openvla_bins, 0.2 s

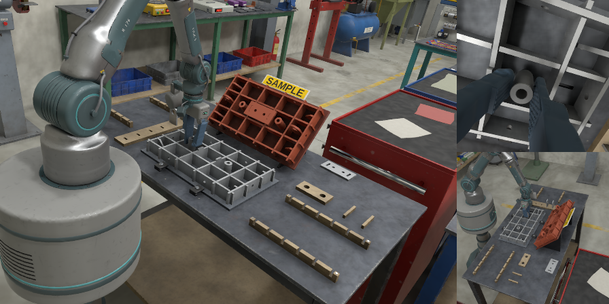R -133 -41 1349, -12 86 49, -73 -41 55, 25. Base. Camera 692, 12 -87 -49

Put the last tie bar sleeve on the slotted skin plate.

128 130 129 128 128 127 1 128 128 128
